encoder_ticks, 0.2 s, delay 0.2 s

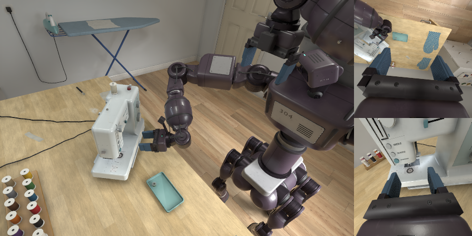R joints 80 73 -78 114 -2 -98 -64, 721 -366 148, 75 -63 -20, -65 -76 -3, 63. L joints 155 41 -77 85 -49 103 -96, 524 -72 579, 0 0 -100, 0 100 0, 94. Torso joints 132. Camera 997 145 786, -51 -57 -65, -79 60 9
2959,2874,1157,3342,2023,931,1321,63,3815,2517,1176,3017,1488,3223,958,94,132

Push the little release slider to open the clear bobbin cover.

2955,2863,1158,3332,2035,912,1319,63,3814,2517,1175,3017,1488,3222,958,94,132
